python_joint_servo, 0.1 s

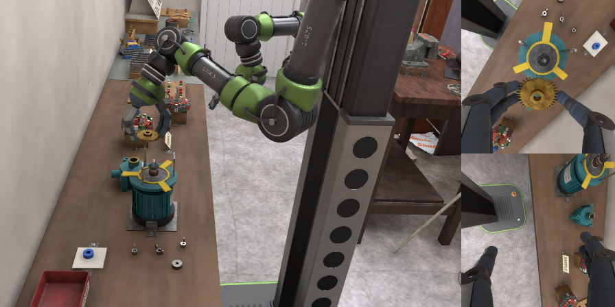R joints -23 -50 141 16 -110 25, 151 -162 1040, 28 11 -95, 96 -4 28, 126, tips 0 -75 146, 12 74 147, -12 74 147. L joints -47 1 104 -39 -94 -110, 405 -27 1035, 0 0 -100, 87 50 0, 57, tips 0 37 145, 12 -37 146, -12 -37 147. Torso joints 835. Base. Camera 388 1026 1607, -17 -85 -51, -99 14 9
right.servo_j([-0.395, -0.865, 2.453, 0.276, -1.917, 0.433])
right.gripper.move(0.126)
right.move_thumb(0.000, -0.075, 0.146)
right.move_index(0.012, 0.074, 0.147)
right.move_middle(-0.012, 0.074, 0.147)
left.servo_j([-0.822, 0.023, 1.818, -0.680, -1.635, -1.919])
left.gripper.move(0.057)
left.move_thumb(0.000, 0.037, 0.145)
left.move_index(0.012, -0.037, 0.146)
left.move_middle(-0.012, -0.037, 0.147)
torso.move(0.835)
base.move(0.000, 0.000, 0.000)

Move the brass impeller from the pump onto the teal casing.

right.servo_j([-0.397, -0.866, 2.453, 0.277, -1.916, 0.434])
left.servo_j([-0.876, 0.178, 1.629, -0.687, -1.640, -1.856])
left.gripper.move(0.042)
left.move_thumb(0.000, 0.021, 0.142)
left.move_index(0.012, -0.023, 0.144)
left.move_middle(-0.012, -0.022, 0.145)
